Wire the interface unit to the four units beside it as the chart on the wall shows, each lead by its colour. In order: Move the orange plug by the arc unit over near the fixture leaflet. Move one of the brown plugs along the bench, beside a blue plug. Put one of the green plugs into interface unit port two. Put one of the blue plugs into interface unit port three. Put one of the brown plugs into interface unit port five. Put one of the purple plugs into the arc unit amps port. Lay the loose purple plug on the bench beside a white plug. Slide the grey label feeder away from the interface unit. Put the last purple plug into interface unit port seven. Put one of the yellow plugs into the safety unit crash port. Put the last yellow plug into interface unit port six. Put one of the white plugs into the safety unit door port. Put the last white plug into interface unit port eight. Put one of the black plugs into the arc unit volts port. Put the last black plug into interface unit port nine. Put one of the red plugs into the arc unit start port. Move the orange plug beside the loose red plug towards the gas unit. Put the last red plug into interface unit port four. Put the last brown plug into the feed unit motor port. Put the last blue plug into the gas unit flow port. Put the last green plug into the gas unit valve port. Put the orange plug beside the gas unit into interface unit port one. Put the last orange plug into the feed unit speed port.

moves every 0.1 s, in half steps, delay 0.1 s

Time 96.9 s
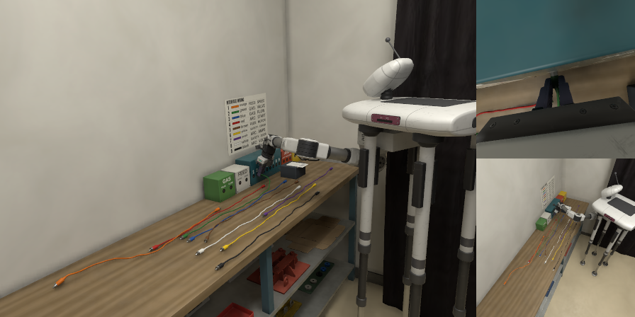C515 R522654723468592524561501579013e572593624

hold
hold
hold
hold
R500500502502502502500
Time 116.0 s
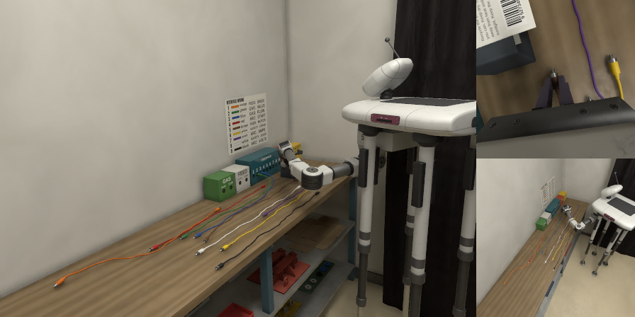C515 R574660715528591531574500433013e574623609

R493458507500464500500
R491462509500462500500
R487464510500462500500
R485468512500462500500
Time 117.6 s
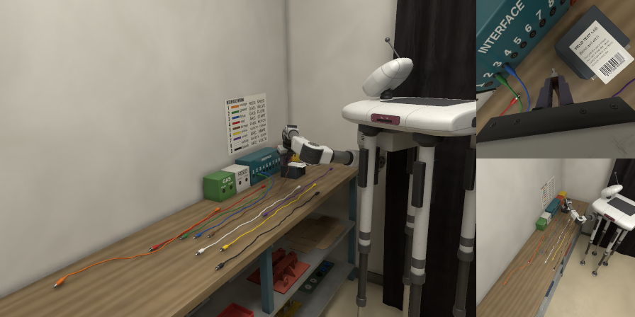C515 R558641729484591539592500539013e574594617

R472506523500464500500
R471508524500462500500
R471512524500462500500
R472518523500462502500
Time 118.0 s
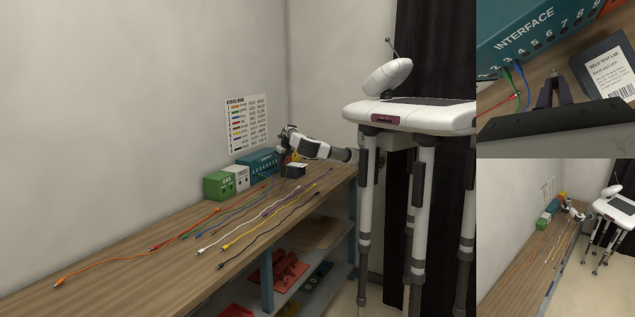C515 R553642733475591534580500560013e573591623

R472528521500464502500
R474540521500472500500
R474548519
R476542517
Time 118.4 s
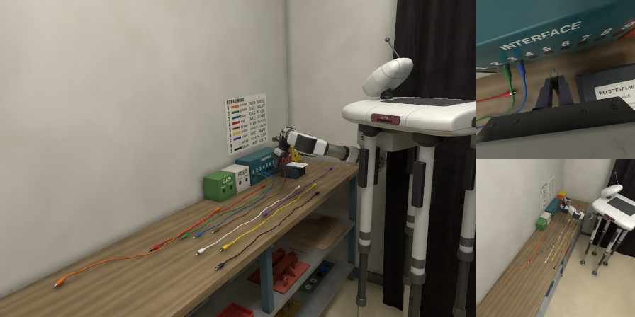C515 R547648738467591526563500578013e571590632

R482524514
R489508509
R494500505
hold
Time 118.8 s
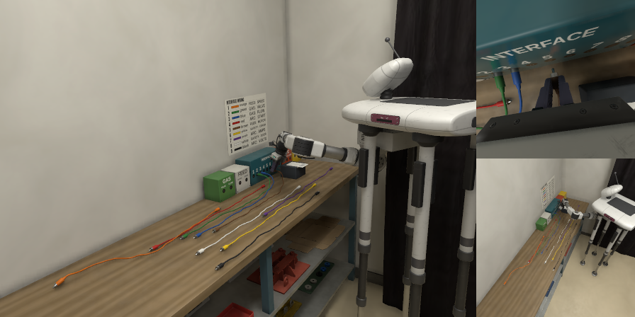C515 R543654741467591526562500579013e570593636

hold
hold
R498500502
R494500505500498500500
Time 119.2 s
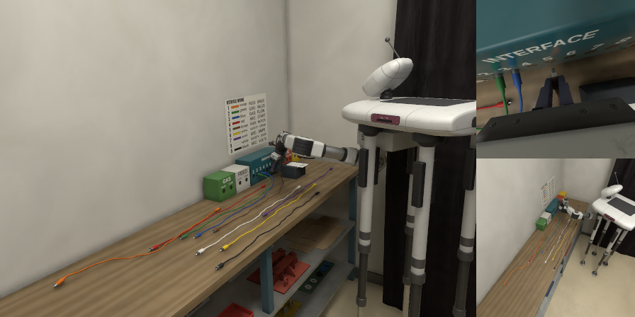C515 R542654741467591526562500579013e570593636

R491498507
R491498505
R491500505
R491500507
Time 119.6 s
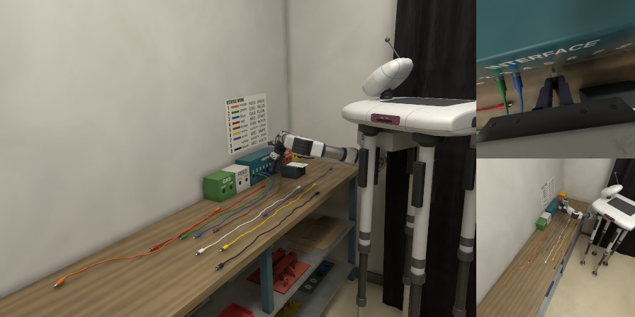C515 R541654743466591526561500579013e569593638

R491500507
R491500507
R489500509
R489500509502500502500
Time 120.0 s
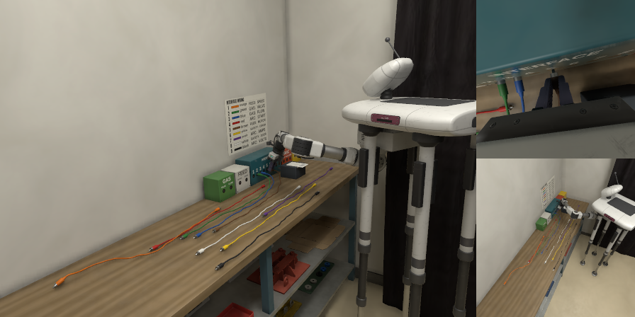C515 R539654744467591525561500579013e569594639

R487500512
R485500512
R485500512
R500500500500500500500
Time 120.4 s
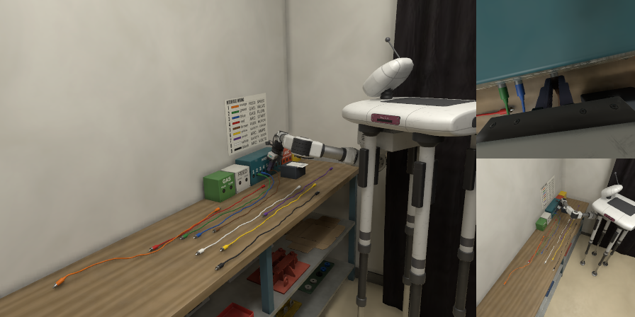C515 R538654745467591525561500579013e569594640

R500500502502500502500
hold
hold
hold
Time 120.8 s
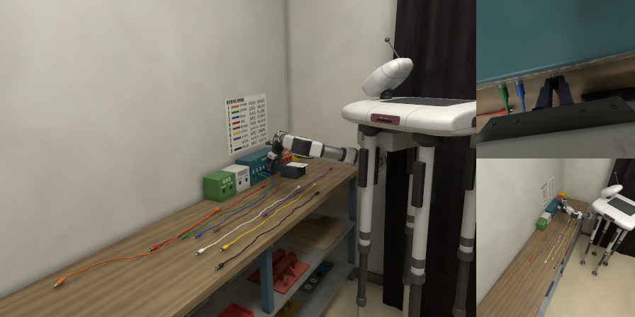C515 R538654745467591525561500579013e569594640

hold
R500500500
R502500500
hold
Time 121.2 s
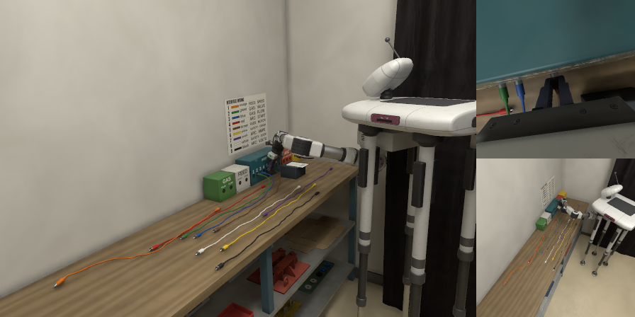C515 R538654745467591525561500579013e569594640

hold
hold
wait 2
R504500500500500500514
R504500500500500500513
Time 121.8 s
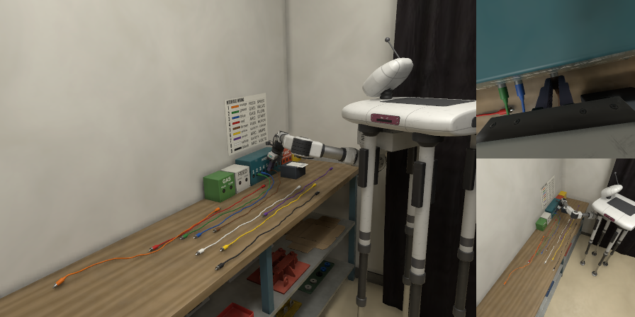C515 R538654745466591526561500579013e569594639

hold
hold
hold
hold
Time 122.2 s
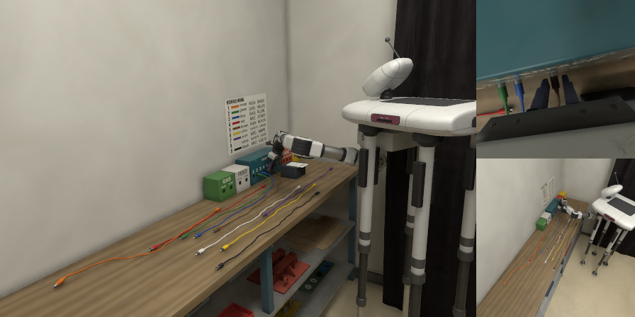C515 R538654745466590526561500579026e569594639

hold
R504484496
R511460493
R534446494500510500500
R556444500500522500500
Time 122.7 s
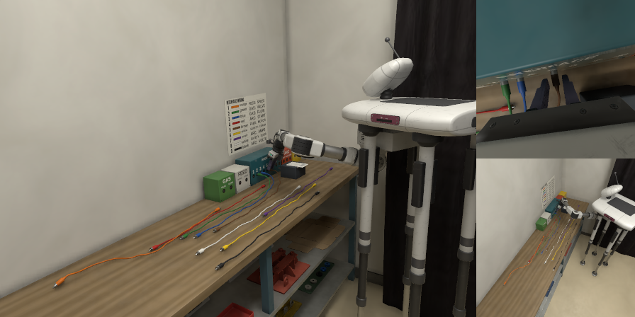C515 R539650744466591526561500579026e570592638

R573458506500532500500
R582474511500536500500
R582490515500538500500
R580498517500538500500
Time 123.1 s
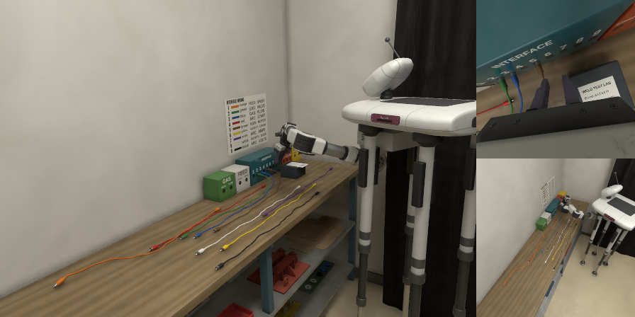C515 R554641745472590532576500565026e571588635

R578500517500538500500
R576500517500536498500
R573500518500536498500
R570502516500538500500
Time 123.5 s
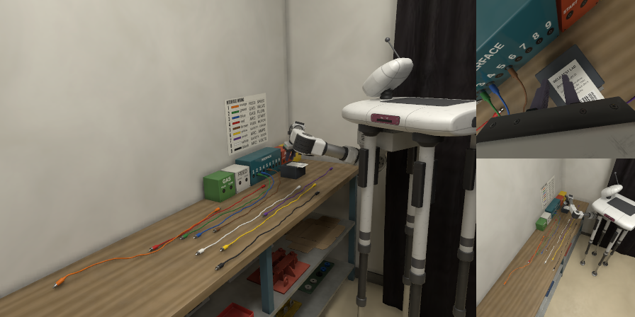C515 R571640748482590539591501542026e571590635

R572502516500538500500
R572500516500538500500
R572500516500538498500
R570500516500538498500
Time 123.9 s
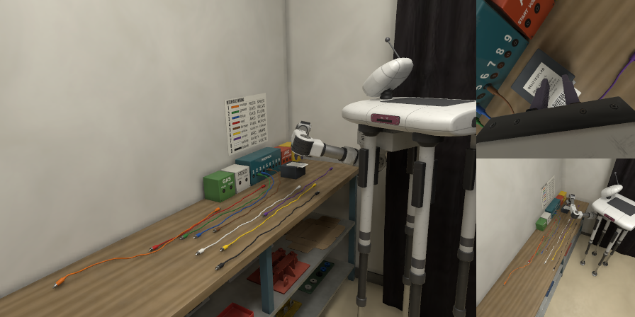C515 R588641752494590542599501512026e569593639

R570500516500536500500
R572500516500536500500
R574500516500538500500
R574500516500538500500
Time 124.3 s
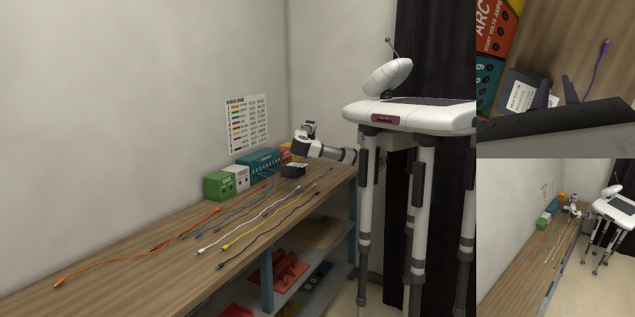C515 R601641755505590542599501488026e568595644

R576502515500538500500
R578502517500536500500
R581508519500536500500
R583518519500538498500
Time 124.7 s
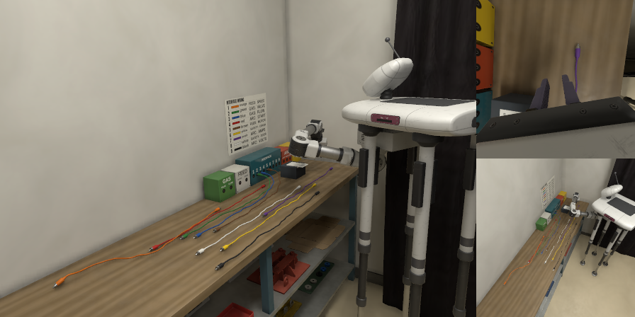C515 R620641759517591539591501458026e568597657

R566534515500532498500
R541544509500524500500
R521540504500514500500
R508528501500506500500
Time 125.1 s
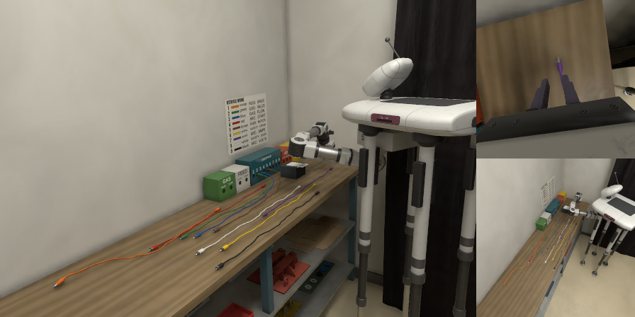C515 R631647761525591534581501441026e568601665

R500516500
hold
R500502500
R500502500
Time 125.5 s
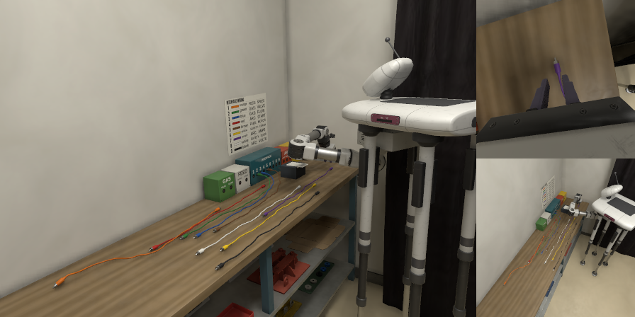C515 R632651761525591534579501438026e568603665

hold
hold
R509510509
R518520518
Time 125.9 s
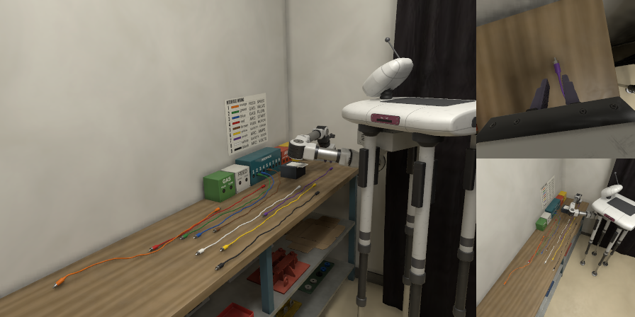C515 R632652761525591534579501439026e568604665

R525536523
R525546523500498498500
R518546516
R509538509
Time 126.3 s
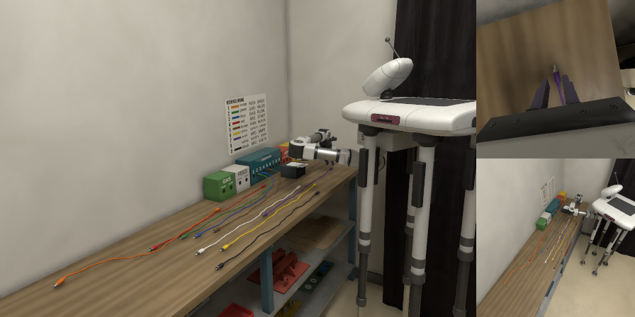C515 R637659765526591533579500439026e569606672

R504528504
R502520500
R500510500
R498506500
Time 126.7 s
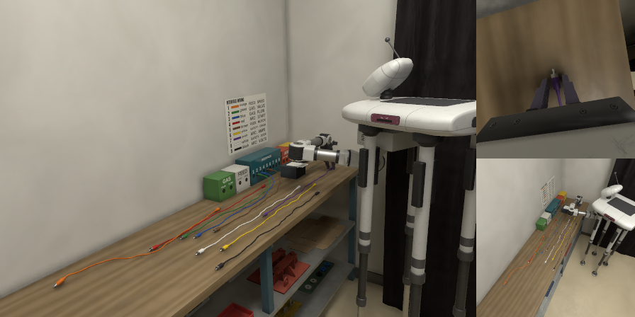C515 R638665767526590534579500439026e569609674

R500502500
hold
hold
R500502500500500500474
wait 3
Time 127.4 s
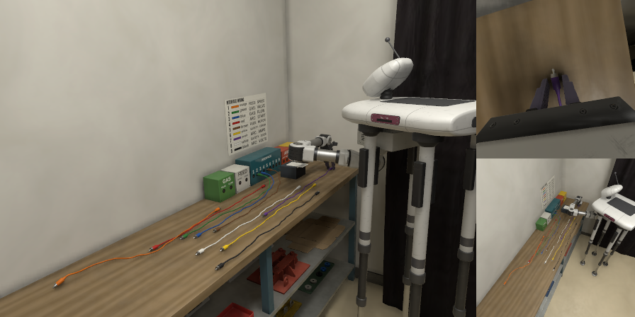C515 R638665767526590534579500439026e569609674

hold
hold
R500488500
R498464502
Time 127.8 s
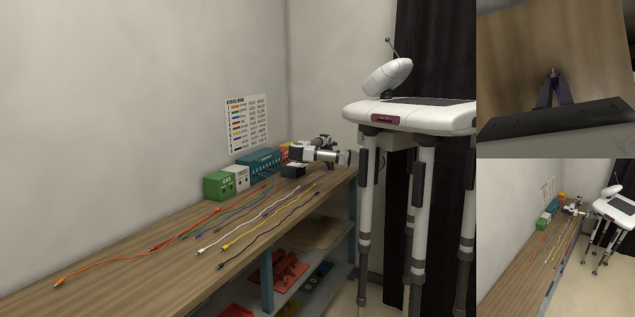C515 R638665767526590534579500439013e569609674

R494444505500490500500
R491436507500476500500
R487436510500466500500
R481442512500462500500
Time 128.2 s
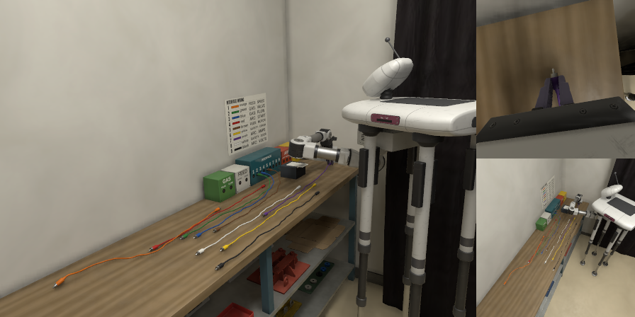C515 R637656767523590536584500446013e570603673

R474450515500462500500
R468458518500462500500
R462466520500462502500
R460476523500462502500
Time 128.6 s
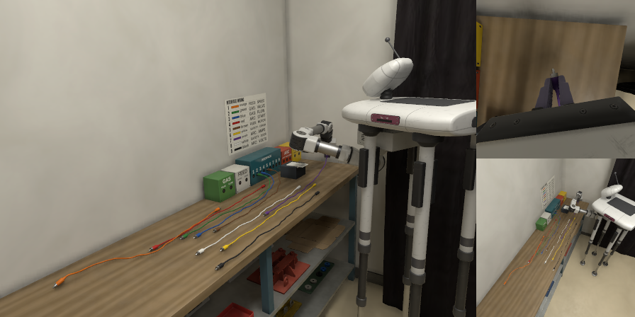C515 R632645771513591541596500471013e572593673

R459484525500462500500
R457492525500462500500e508492513
R455496525500462500500e500516518
R455498525500462500500e500516520
